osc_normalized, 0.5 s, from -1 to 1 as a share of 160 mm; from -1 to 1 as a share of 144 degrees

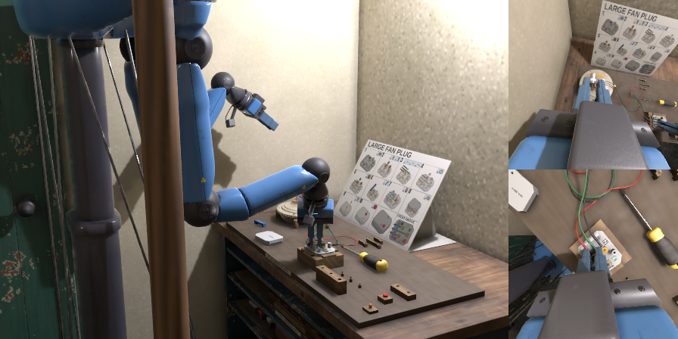R 451 -143 86, 18 29 -94, 85 -52 0, 11. L 513 250 349, 76 0 -65, 0 -100 0, 15. Base. Camera -318 -1448 638, 40 89 -23, 91 -41 -2

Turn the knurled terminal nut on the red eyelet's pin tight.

[0.013, -0.026, -0.001, 0.000, 0.000, -0.355, 0.56, 0.000, 0.000, 0.000, 0.000, 0.000, 0.000, 0.68, 0.000, 0.000, 0.000]
